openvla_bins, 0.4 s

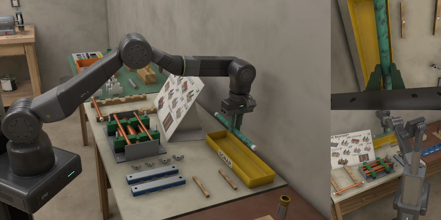R 258 71 1135, -2 89 45, -94 14 -32, 17. Base. Camera 724, 2 -89 -45

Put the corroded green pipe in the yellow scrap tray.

140 179 160 129 127 127 0 128 128 128
